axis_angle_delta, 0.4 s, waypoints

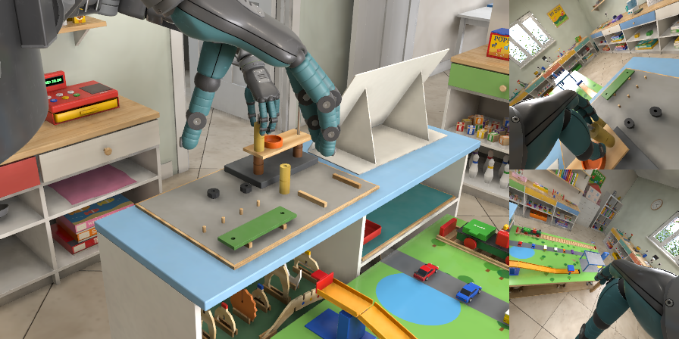R 388 -361 485, 0 0 -100, 100 0 0, 96, tips 15 -12 123, 21 106 124, 4 106 125, -13 107 122. L 462 469 159, 1 1 -100, -43 90 0, 42, tips 15 -18 124, 23 -75 125, 6 -76 125, -10 -41 65. Base. Camera 351 -829 682, 7 89 -44, 100 -7 1

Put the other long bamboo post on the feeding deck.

right position: 0.0 0.0 0.0
left position: 5.6 -1.2 -0.1; rotation: -0.02 0.08 -1.00 7.4; gripper: 4.2; thumb: 0.0 0.0 0.0; index: 0.0 0.0 0.0; middle: 0.0 0.0 0.0; ring: 0.0 0.0 0.1
